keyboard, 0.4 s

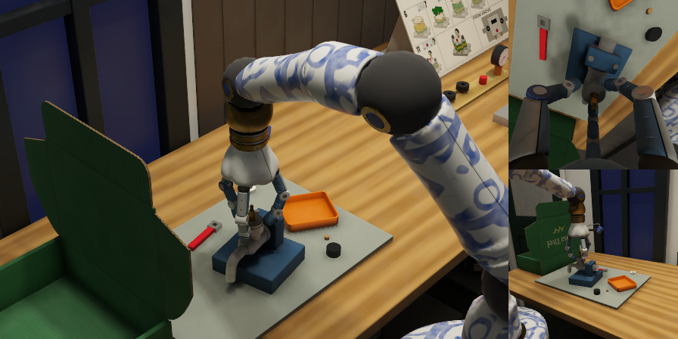R -13 836 1101, 1 100 -1, 71 -1 -70, 41, tips 0 -29 146, 24 14 147, -25 14 147. Base. Camera 957, -1 56 83, 100 1 0

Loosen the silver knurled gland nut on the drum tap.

> x21 thumb 0 5 0 index -1 -2 0 middle 2 -1 -1
